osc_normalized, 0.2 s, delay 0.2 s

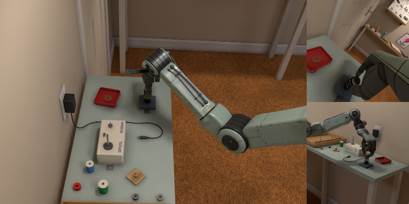R 745 -214 93, 0 0 -100, 50 -87 0, 16, tips 19 32 148, 21 81 150, 8 51 87, -14 48 80. Camera 303 714 1051, 29 -64 -71, -89 -45 5

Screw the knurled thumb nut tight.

[0.002, -0.002, 0.003, 0.002, -0.008, 0.440, 0.72, 0.000, 0.000, 0.000, 0.000, 0.000, 0.000, 0.000, 0.000, 0.000, 0.000, 0.000, 0.000]
